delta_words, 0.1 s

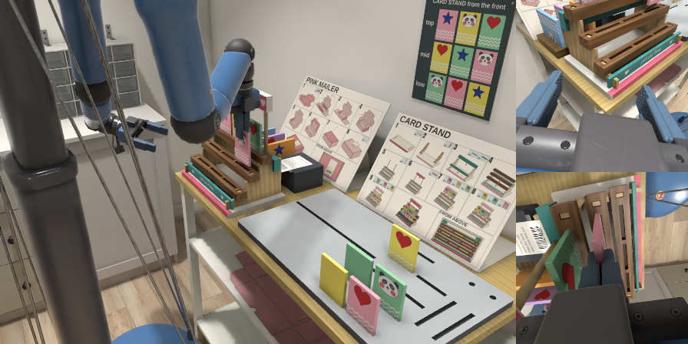R -49 450 1160, 1 100 1, -84 1 -54, 7. L -338 547 1364, 95 25 -17, -23 19 -96, 94. Base. Camera 666, 0 44 90, 100 1 0

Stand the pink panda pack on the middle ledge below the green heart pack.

R left 3 down 8 away 7 tipaway 0 close 3 L right 0 B500500500
